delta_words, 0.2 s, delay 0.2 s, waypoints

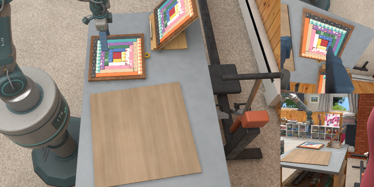R -200 968 862, 1 100 8, -3 -8 100, 90. Base. Camera 1163, -3 88 48, 100 4 0

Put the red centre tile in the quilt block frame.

R left 7 near 4 tipnear 1 B500499500
